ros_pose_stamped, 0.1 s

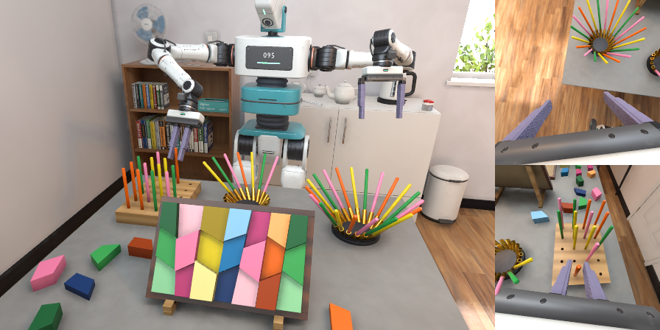R 614 -237 147, 57 -6 -82, -10 -100 0, 28. L 387 451 291, 24 9 -97, 34 -94 0, 128. Base. Camera 1652 271 598, -90 -21 -39, -24 97 1
right_pose: {position: {x: 0.6140, y: -0.2367, z: 0.1468}, orientation: {x: 0.953, y: -0.048, z: 0.299, w: 0.015}}
right_gripper: {position: 0.0278}
left_pose: {position: {x: 0.3866, y: 0.4512, z: 0.2914}, orientation: {x: -0.976, y: -0.173, z: -0.129, w: 0.023}}
left_gripper: {position: 0.1280}
base: {forward: 0.0000, left: 0.0000, turn_left: 0.000}

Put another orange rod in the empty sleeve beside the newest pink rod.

right_pose: {position: {x: 0.6139, y: -0.2367, z: 0.1468}, orientation: {x: 0.953, y: -0.048, z: 0.299, w: 0.015}}
right_gripper: {position: 0.0017}
left_pose: {position: {x: 0.3863, y: 0.4512, z: 0.2913}, orientation: {x: -0.976, y: -0.173, z: -0.129, w: 0.023}}
